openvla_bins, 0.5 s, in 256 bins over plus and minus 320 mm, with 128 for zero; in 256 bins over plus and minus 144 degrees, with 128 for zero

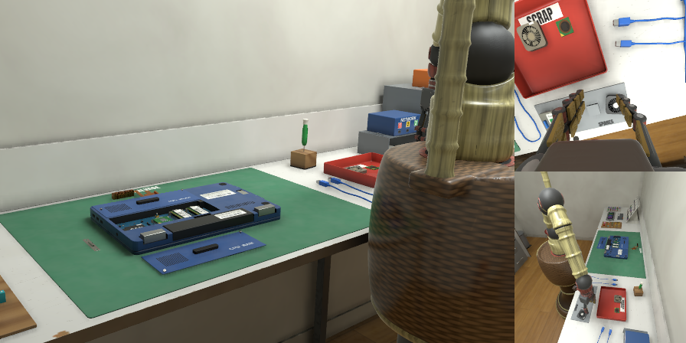R 518 -66 1592, -3 96 27, 91 -8 41, 68. Base. Camera 448, 2 -96 -27

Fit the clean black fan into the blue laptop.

146 138 125 128 130 129 131 128 128 128
